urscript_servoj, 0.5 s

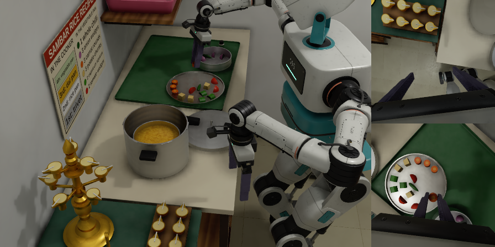R joints 69 97 -75 100 -87 73 -10, 378 -547 89, 18 3 -98, 21 -98 1, 28. L joints 106 63 -99 119 -81 91 -125, 389 275 158, 0 0 -100, 0 -100 0, 128. Torso joints 302. Base. Camera 684 1257 1190, -11 -78 -62, -99 16 -3
servoj([1.1981, 1.6923, -1.3119, 1.7397, -1.5210, 1.2761, -0.1666]) # right
rq_move(200) # right
servoj([1.8501, 1.1067, -1.7278, 2.0735, -1.4162, 1.5918, -2.1822]) # left
rq_move(0) # left
set_torso([0.302])
set_base([0.000, 0.000, 0.0000])

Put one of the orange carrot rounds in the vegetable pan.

servoj([1.2310, 1.7838, -1.4339, 1.4782, -1.3698, 1.2393, -0.6503]) # right
rq_move(205) # right
servoj([1.8517, 1.1068, -1.7269, 2.0734, -1.4150, 1.5937, -2.1821]) # left
set_base([0.000, 0.000, 0.0004])
